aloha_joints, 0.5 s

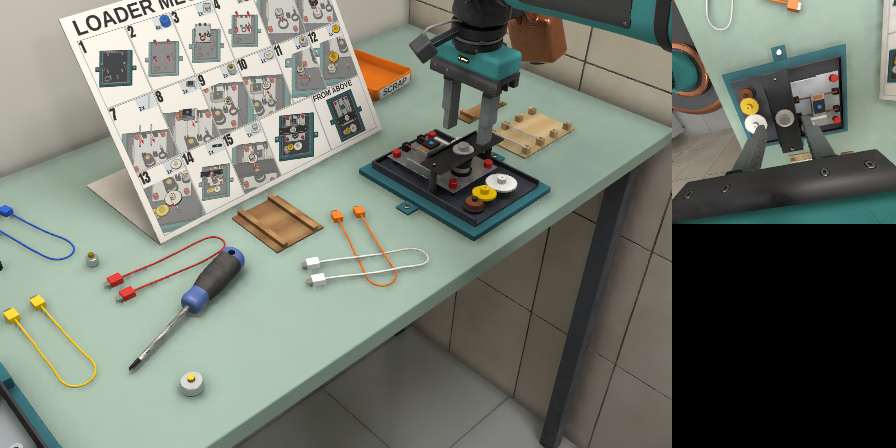R joints -32 -8 109 0 79 71, 493 270 949, 0 0 -100, 62 78 0, 49. Base. Camera -414 302 1460, 79 13 -61, 16 -99 0
[-0.557, -0.141, 1.904, 0.001, 1.378, 1.230, 0.44, 0.000, 0.000, 0.000]

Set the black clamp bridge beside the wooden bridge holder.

[-0.560, -0.135, 1.951, -0.003, 1.320, 1.243, 0.44, 0.000, 0.000, 0.000]
